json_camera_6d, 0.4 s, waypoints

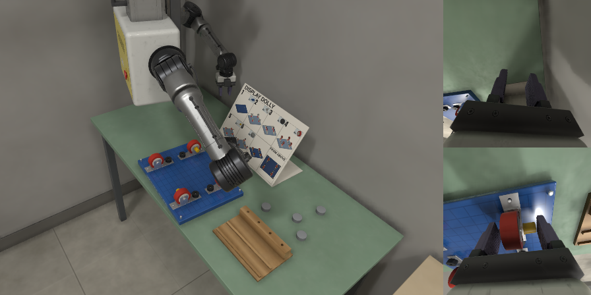R 9 129 1400, -6 77 63, 55 55 -63, 67. L 16 -291 1778, -6 77 63, 98 -8 19, 36. Base. Camera 1052, 6 -77 -63
{"right": {"position": [0.009, 0.129, 1.400], "rotation": [0.835, -0.311, 0.454, 0.548, 0.553, -0.628], "gripper": 0.067}, "left": {"position": [0.016, -0.291, 1.778], "rotation": [-0.195, -0.632, 0.750, 0.979, -0.080, 0.186], "gripper": 0.036}, "base": [0.000, 0.000, 0.000]}

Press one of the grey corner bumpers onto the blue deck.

{"right": {"position": [0.009, 0.123, 1.395], "rotation": [0.835, -0.312, 0.453, 0.547, 0.557, -0.625], "gripper": 0.072}, "left": {"position": [0.016, -0.291, 1.778], "rotation": [-0.195, -0.632, 0.750, 0.979, -0.080, 0.186], "gripper": 0.036}, "base": [0.000, 0.000, 0.000]}
